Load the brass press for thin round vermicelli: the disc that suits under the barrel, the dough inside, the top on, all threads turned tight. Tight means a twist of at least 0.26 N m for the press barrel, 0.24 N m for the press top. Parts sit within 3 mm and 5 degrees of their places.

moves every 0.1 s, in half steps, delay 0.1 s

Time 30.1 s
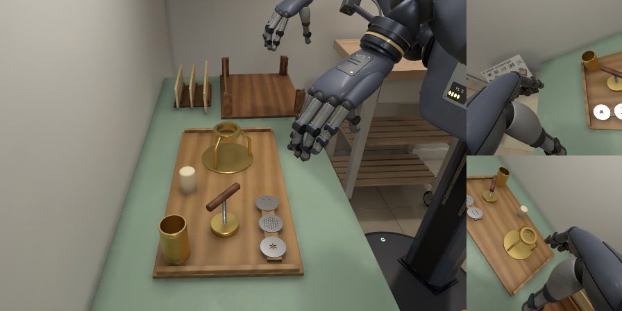C536 R538571484500600500411500455096t515488623i521606624m504606625r487607622l472604602e611529557 L535570362500600500589500545096t515512623i521394624m504394625r487393622l472396602e616554328

hold
B505500503
B518500509
B533500515
B541501519
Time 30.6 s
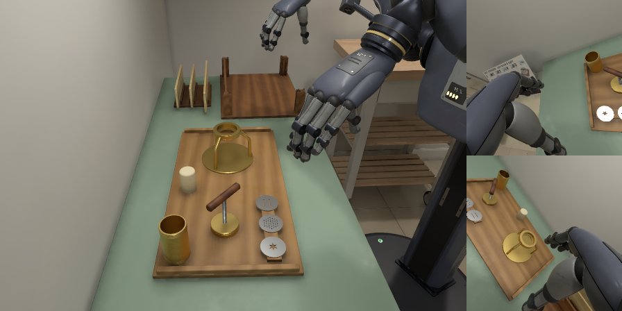C536 R534570480499600500411499454096t515488623i521606624m504606625r487607622l472604602e606529555 L533569358499600500588501547096t515512623i521394624m504394625r487393622l472396602e615554326

B539501519
B528500513
hold
hold
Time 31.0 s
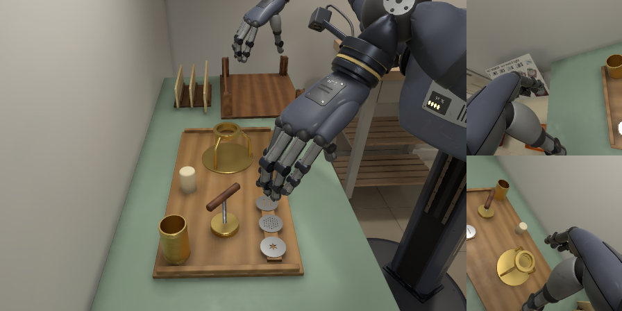C536 R517572465501600501414501449096t515488623i521606624m504606625r487607622l472604602e587529544 L521572343501600501586499551096t515512623i521394624m504394625r487393622l472396602e607554316

hold
hold
hold
hold
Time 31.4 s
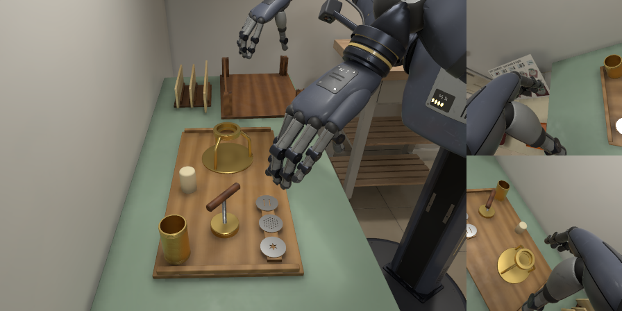C536 R520571467500600500414500450096t515488623i521606624m504606625r487607622l472604602e587529544 L524569345500600500586501551096t515512623i521394624m504394625r487393622l472396602e607554316

hold
hold
hold
hold
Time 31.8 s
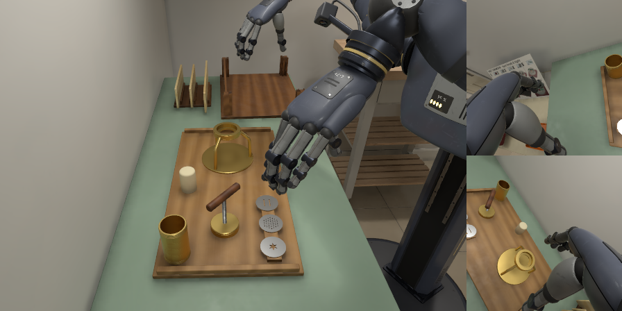C536 R519571467500600500414500449096t515488623i521606624m504606625r487607622l472604602e586529544 L524570345500600500586500551096t515512623i521394624m504394625r487393622l472396602e607554316

hold
Rr500498500
Ri501500500m501500500r500475500l501490505
Ri502500500m502500500r501445484l504460505
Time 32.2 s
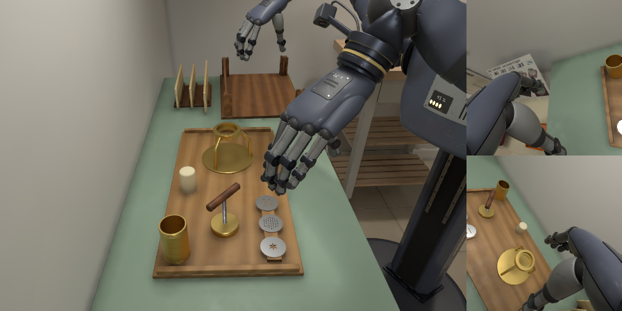C536 R519571466500600500414500449096t515488623i521606624m504606625r487604622l472604602e587529544 L523570345500600500586500551096t515512623i521394624m504394625r487393622l472396602e607554316

Ri502500500r502442458l507438483
Rr502464448l506450456
Rr501489463l503478457
Rr501499485l500499478
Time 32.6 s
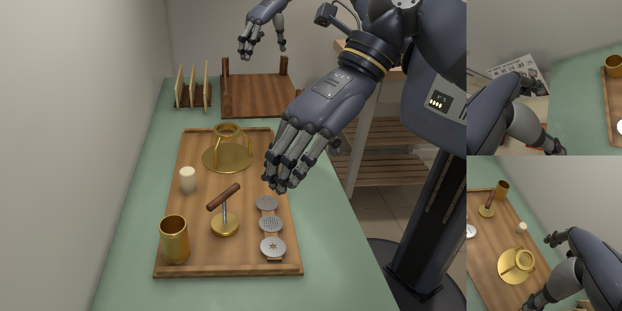C536 R519571466500600500414500449096t515488623i523606624m506606625r489540574l479538575e587529544 L523570345500600500586500551096t515512623i521394624m504394625r487393622l472396602e607554316

Rl500500494
Rr500500499l501500498
Rl501500498e479530511
Re460558518
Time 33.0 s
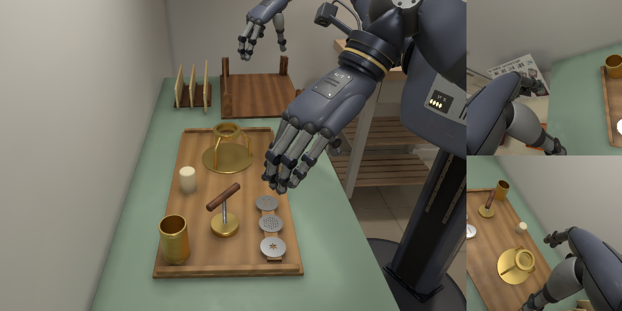C536 R519571467500600500414500450096t515488623i523606624m506606625r490540566l479538562e587529544 L524570345500600500586500551096t515512623i521394624m504394625r487393622l472396602e607554316

Rl500500498e454568517
Re453568511
Re452566505
Re451566499
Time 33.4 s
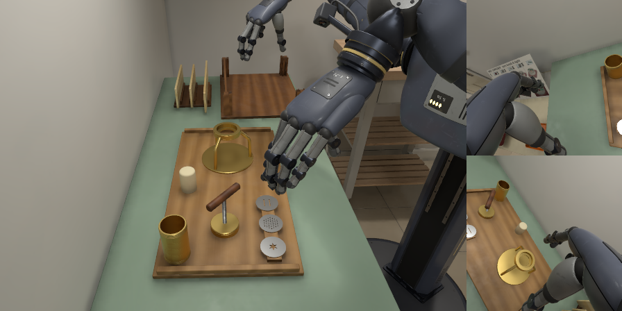C536 R519571467500600500414500449096t515488623i523606624m506606625r490540566l479539560e577543548 L523570345500600500586500551096t515512623i521394624m504394625r487393622l472396602e607554316

Re453566497
Re456556491
Re462548490
Re470538490
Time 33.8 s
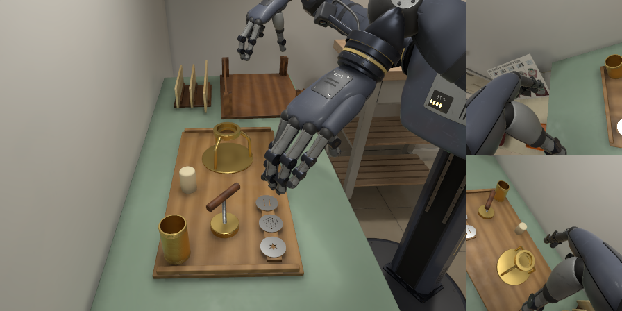C536 R519571467500600500414500450096t515488623i523606624m506606625r490540566l479539560e567557547 L523570345500600500586500551096t515512623i521394624m504394625r487393622l472396602e607554316

hold
Re483518495
R502500500
hold
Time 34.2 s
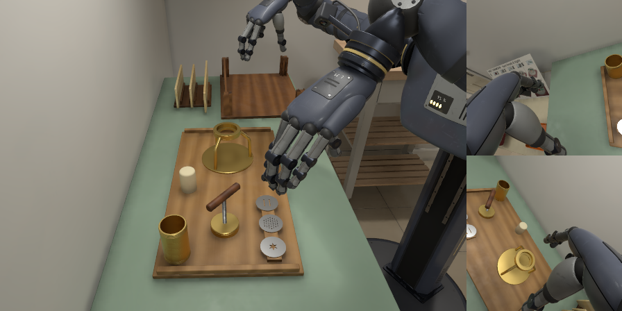C536 R519571466500600500414500449096t515488623i523606624m506606625r490540566l479539560e563563545 L524570345500600500586500551096t515512623i521394624m504394625r487393622l472396602e607554316

R500500500e491506497
Re491508497
Rt500501500i500498501m500499500
R501504492t500509501i500488501m500491500
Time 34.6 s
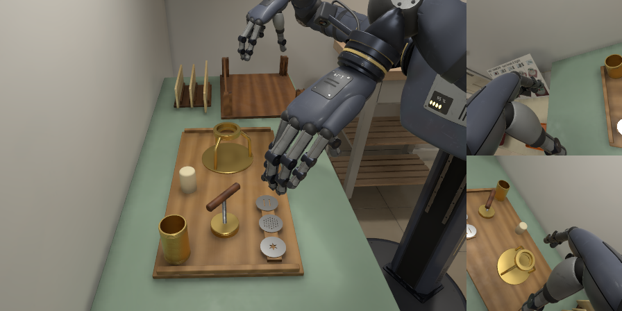C536 R519571466500600500414500449096t515488623i523606624m506606625r490540566l479539560e561564544 L523570345500600500586500551096t515512623i521394624m504394625r487393622l472396602e607554316

R501514482t500512501i500486501m500488500
R500530462500502500500t500514501i501489500m500488500e473508484
R500546437500504500500t500502501i501502500m501500500e457508470 Le502496500
R500560419500506500500t500511502i500496501m500495500r500500498l500501498e441512457 Le500498500
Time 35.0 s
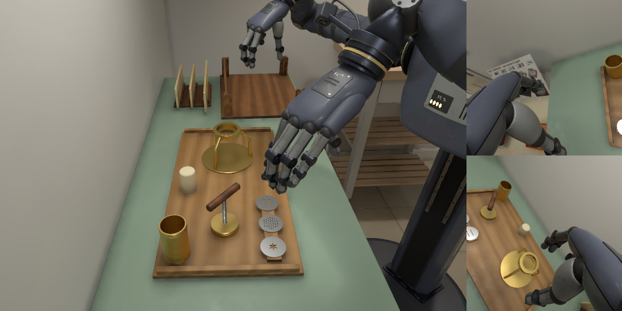C536 R519576460500600500413500451076t515501624i524591626m506594625r490540566l479539560e558566542 L523570345500600500586500551096t515512623i521394624m504394625r487393622l472396602e607554316

R500566409500506502500t500499500i500497500r501500500l500500499e428520442
R502570407500506500500i500498499m500495500r500500501
R502570407500506500500t500497499i500499499m500498500r500500501
R502570407500506500500t500501499
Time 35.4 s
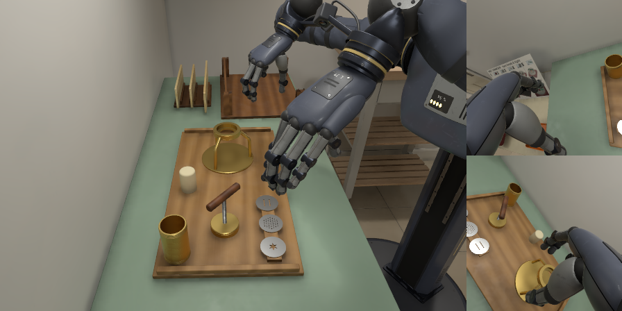C536 R519591441500600500411500455073t515501625i524590625m506590625r490540566l478539559e543570530 L523570345500600500586500551096t515512623i521394624m504394625r487393622l472396602e607554316

R502570407500506500500i500499500m500499500
R502570407498506500500t500504500i500497500m500497500
R502570407498506500500t501520500i499490500m500489499r500501498l501501498e460530413
R502570407500506502500t500501500i500501500m500501500r500501500l501500500e466526410
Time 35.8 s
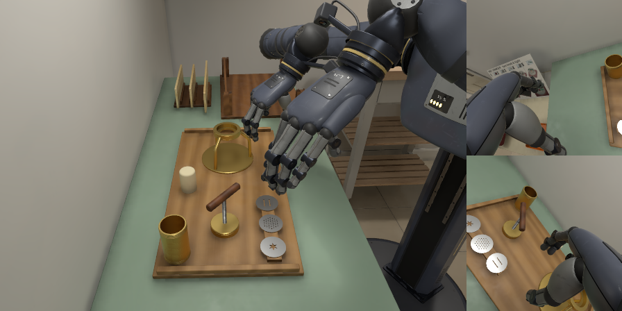C536 R520606420501600500409501459067t515505625i524587625m506587625r490540566l478539559e530580509 L523570345500600500586500551096t515512623i521394624m504394625r487393622l472396602e607553316

R502568409500506502500m500504500r500500501l500500501
R502570409500506500500
R500572409498506500500
R501578425498504500500
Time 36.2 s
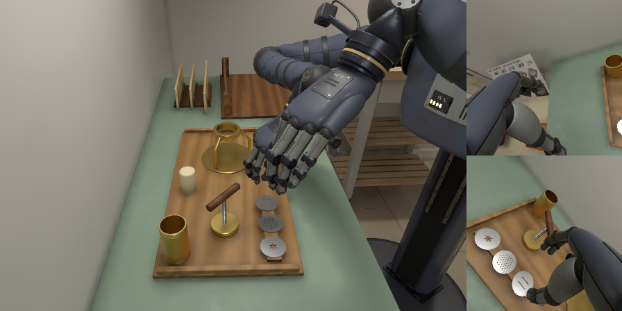C536 R520622399501600501407501463068t515506624i524589625m506589625r490540566l478539560e525587488 L523570345500600500586500551096t515512623i521394624m504394625r487393622l472396602e607554316

R501586451498504500500
R501574478498504500500e509530480
R499550496500504502500e505516495
R498526502e504512501
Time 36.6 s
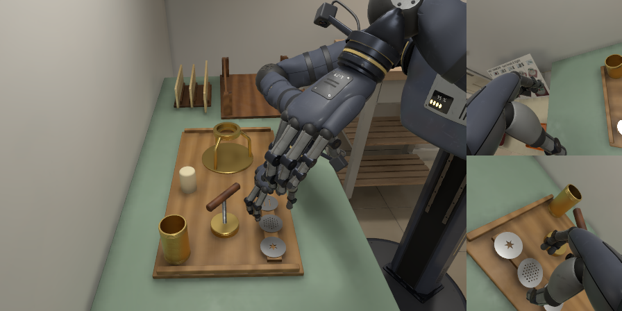C536 R521638390500600500406500466069t515505624i524589625m506589625r490540566l478539560e526596477 L523570345500600500586500551096t515512623i521394624m504394625r487393622l472396602e607554316

hold
R500502500
R500500500
hold
R500502500
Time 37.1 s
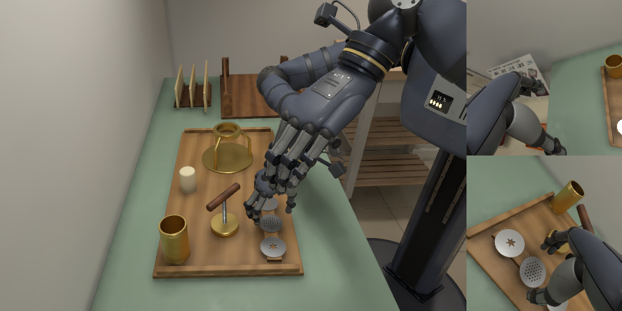C536 R520641390500600500406500467069t515505624i524589625m506589625r490540566l478539560e527598477 L523570345500600500586500551096t515512623i521394624m504394625r487393622l472396602e607554316

R500510500498500500500
R500520502498500502500
R500530502t500501500i500499500m500499500
R500530500498500502500t500503500i500498500r500500499
